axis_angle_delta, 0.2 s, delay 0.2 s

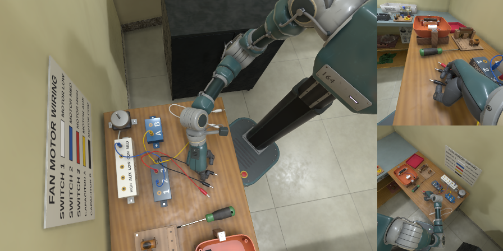R 399 -47 29, -26 44 -86, 86 52 1, 10, tips 18 29 106, 18 64 108, 7 43 74, -10 40 66, -21 39 59. Base. Camera 578 -34 865, -25 -22 -94, -77 64 6

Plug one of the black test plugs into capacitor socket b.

position: 0.0 0.0 -1.3; rotation: 0.92 0.17 0.36 0.4; thumb: 0.0 0.0 0.0; index: 0.0 0.0 0.0; middle: 0.0 0.0 -0.1; ring: 0.0 0.0 0.0; little: 0.0 0.0 0.0
base: 0.0 0.0 0.0
